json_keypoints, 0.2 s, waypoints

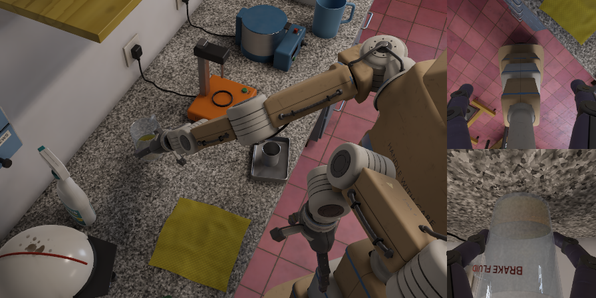R 520 -572 54, 36 -61 -71, 86 51 0, 76, tips 0 -48 146, 0 45 147. L 284 -15 302, 0 0 -100, 0 -100 0, 126, tips 0 75 146, 0 -74 147. Camera 551 274 1150, -18 -56 -81, -95 31 0
{"right": {"points": [476.8, -499.2, 138.8, 478.3, -596.3, 53.4, 561.4, -547.4, 53.7], "thumb": [0.0, -47.5, 146.1], "index": [0.0, 45.5, 146.5]}, "left": {"points": [284.4, -15.7, 422.0, 284.1, -88.3, 301.8, 284.0, 57.8, 302.3], "thumb": [0.0, 74.6, 146.0], "index": [0.0, -74.0, 146.6]}}

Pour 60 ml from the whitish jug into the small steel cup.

{"right": {"points": [476.6, -498.3, 171.4, 484.2, -592.1, 86.4, 554.8, -550.5, 86.4], "thumb": [0.0, -25.4, 143.4], "index": [0.0, 14.2, 141.1]}, "left": {"points": [284.1, -15.2, 422.1, 283.9, -88.1, 302.0, 283.9, 58.0, 302.2]}}
